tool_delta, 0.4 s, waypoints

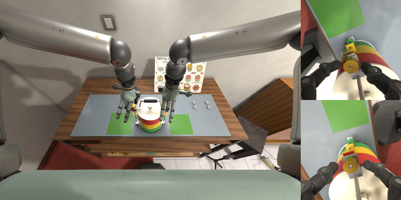R 95 467 328, 0 100 -1, -20 -1 -98, 42, tips 0 -31 145, 23 102 129, 0 29 146, -23 103 129. L -97 467 325, 0 100 0, 45 0 89, 33, tips 0 26 145, 23 -102 130, 0 -24 147, -23 -101 131. Base. Head 0 52. Camera 698, 0 79 61, 100 0 0

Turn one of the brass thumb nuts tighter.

R476505500500500476501t500500500i500499501m500500500r500500500 L500500500500500411501t500500500i500500500m500501500r500498498 B499500500 E501500
